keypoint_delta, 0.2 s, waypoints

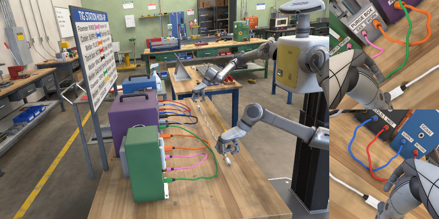R 202 601 1660, 0 100 0, -100 0 -8, 13, tips 16 30 122, 18 71 123, 6 47 80, -11 43 71. L 236 600 922, 0 100 0, 100 0 0, 13, tips 16 -30 122, 18 -71 123, 7 -47 80, -11 -43 71. Base. Camera 650, -3 36 93, 100 9 0

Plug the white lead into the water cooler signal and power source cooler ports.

R500533487504499503495499501t500499500i499501500m500500501r500500501 L501533510506500501497500501t500500500i500501500m500500500r500500500 B500500500
